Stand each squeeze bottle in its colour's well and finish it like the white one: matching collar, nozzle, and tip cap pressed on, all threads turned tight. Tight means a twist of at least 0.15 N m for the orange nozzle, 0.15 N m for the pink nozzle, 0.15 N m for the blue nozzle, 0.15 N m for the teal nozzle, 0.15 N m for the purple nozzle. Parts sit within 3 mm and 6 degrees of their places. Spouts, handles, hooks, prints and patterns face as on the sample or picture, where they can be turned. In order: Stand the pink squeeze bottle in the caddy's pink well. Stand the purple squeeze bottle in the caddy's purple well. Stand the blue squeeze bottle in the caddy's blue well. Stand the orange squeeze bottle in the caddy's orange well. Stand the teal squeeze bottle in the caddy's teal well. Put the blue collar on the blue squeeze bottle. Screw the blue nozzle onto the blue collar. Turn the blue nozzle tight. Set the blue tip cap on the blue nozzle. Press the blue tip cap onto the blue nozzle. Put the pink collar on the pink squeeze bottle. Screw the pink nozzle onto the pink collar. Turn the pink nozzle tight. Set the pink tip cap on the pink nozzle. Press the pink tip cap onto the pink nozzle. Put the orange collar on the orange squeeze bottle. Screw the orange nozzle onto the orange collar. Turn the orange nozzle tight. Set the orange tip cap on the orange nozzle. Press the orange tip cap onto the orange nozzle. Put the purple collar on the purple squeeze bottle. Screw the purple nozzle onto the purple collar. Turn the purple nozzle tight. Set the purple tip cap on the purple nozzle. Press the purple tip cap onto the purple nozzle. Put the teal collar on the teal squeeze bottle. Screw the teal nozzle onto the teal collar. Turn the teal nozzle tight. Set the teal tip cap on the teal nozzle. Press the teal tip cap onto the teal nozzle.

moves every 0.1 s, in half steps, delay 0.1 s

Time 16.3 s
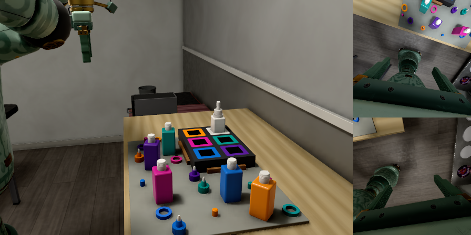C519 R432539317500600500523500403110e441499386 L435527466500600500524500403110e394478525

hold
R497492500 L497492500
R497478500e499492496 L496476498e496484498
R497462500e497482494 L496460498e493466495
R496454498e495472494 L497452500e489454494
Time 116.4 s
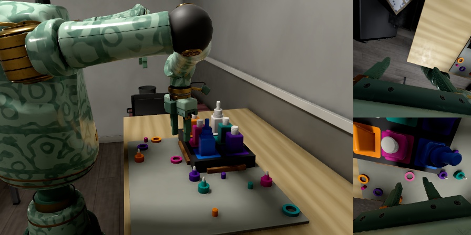C519 R500590460498600500556501417054e506505393 L461551583501600500524499403110e390511589

R484558503500538500500
R493540501500528500500
R499520499500516500500
hold
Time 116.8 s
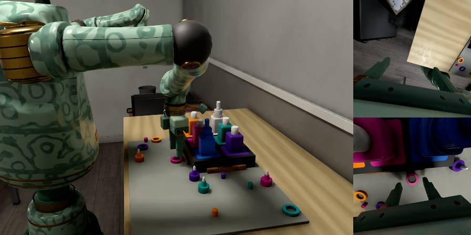C519 R496603460497600500530500405054e506512397 L461551583501600500524499403110e390511589

hold
hold
hold
R499514501
R497528500501500499500
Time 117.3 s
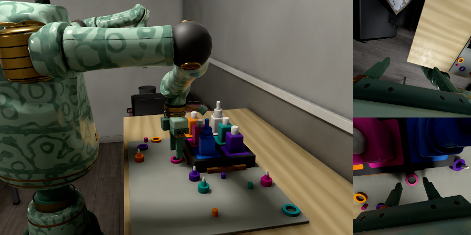C519 R496604460497600500529500404054e506512397 L461551583501600499524499403110e390511589

R499528499
R499520499
R499512499
R500504500500500500468
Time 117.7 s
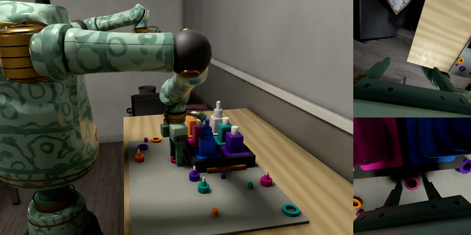C519 R496609460498600500529501404054e506516398 L461551583501600500524499403110e390511589

hold
hold
hold
R499496499500498500500
R499480499500488500500
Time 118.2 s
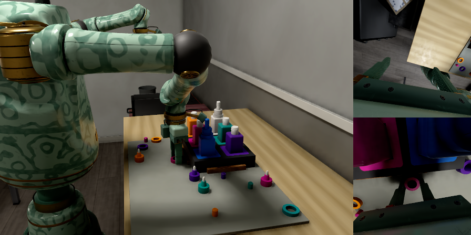C519 R496610460498600500529501404037e506516398 L461551583501600500524499403110e390511589

R500460500500474500500
R499438501500448500500
R500420503500422500500
R504414504500412500500
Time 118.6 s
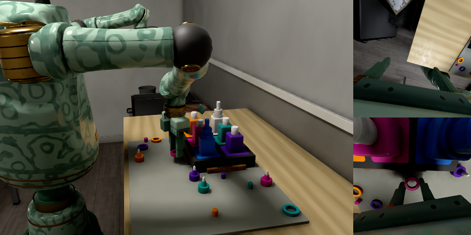C519 R496602461498600501549502413037e507512396 L461551583501600499524499403110e390511589

R509416508500410500500
R522422515499410501500
R535426525499410501500
R543434534500408500500
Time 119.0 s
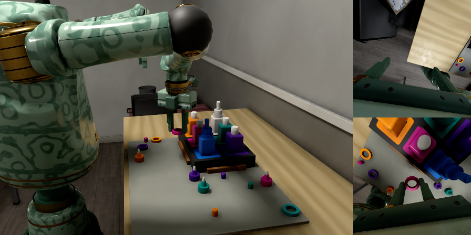C519 R499584463498600501592502462037e506504393 L461551583501600500524499403110e390511589

R549444537500408497500
R556460541500410497500
R557480543500410500500
R545506532500408500500
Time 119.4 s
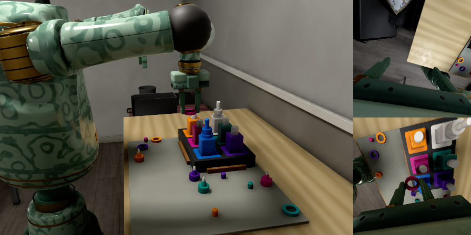C519 R510572471498600501596502528037e506505398 L461551583501600500524499403110e390511589

R527526519501412499500
R512530508503424497500
R501526501500442497500
R500516500500466497500
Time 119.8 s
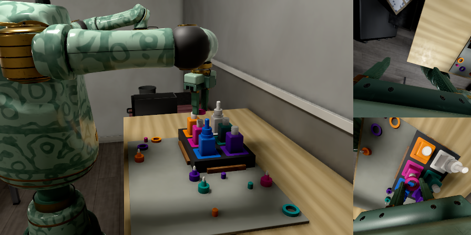C519 R517575476497600501560501580037e506514403 L461551583501600500524499403110e390511589

hold
R499500499
hold
R499500499
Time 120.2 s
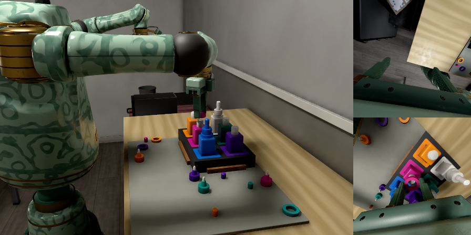C519 R517577476498600501548500588037e506517403 L461551583501600499524499403110e390511589

R500506500
R499514501
R497514500
R499512499
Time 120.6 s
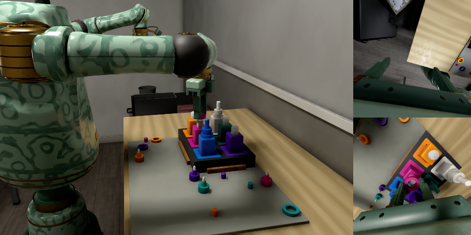C519 R516579476498600501548500588037e506518403 L461551583501600499524499403110e390511589

R499512499
R500516500
R500520500499500501500
R500522500
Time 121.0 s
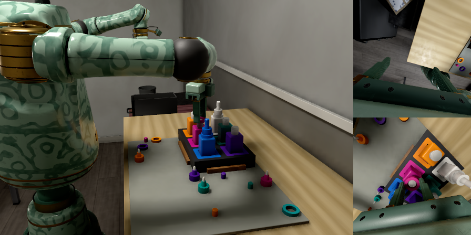C519 R516582476498600501548500588037e506520404 L461551583501600500524499403110e390511589

R500518500
R499512499
hold
hold
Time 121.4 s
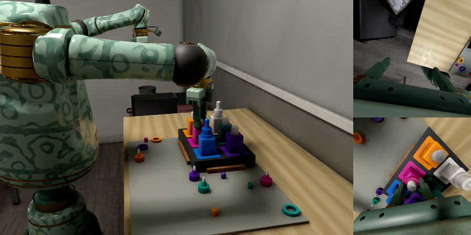C519 R516586476497600501548501588037e505523404 L461551583501600500524499403110e390511589

R500500500500500500513
hold
hold
hold
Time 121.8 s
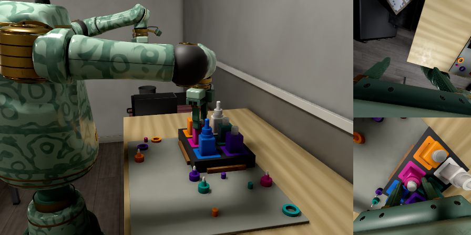C519 R516586476497600501548501588050e505523404 L461551583501600499524499403110e390511589

R500494497500498500500
R503476492500486500500
R511454485500474500497
R523436469500466500500
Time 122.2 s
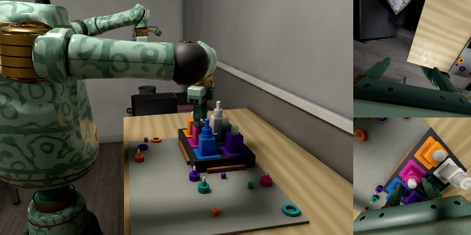C519 R517583475497600501541500591049e506522403 L461551583501600499524499403110e390511589

R534428454500466500500
R547448439500466500500
R557474428500466500500
R561504424500466500500
